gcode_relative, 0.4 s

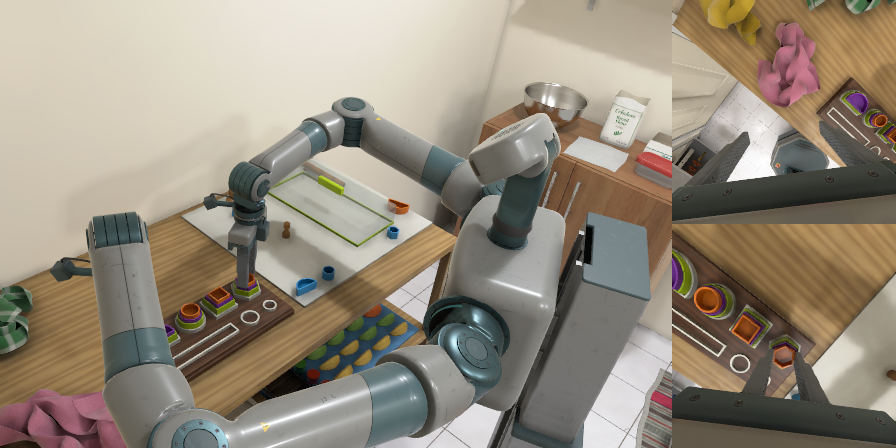R 581 -77 70, 0 0 -100, 15 -99 0, 37. L 553 369 226, -1 0 -100, 48 -88 0, 128. Base. Camera 86 917 1023, 23 -78 -58, -93 -36 11

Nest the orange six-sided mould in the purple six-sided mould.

T1 G91 G1 X0.1 Y-0.2 Z0.0 A-0.1 B0.1 C0.0 S52.1
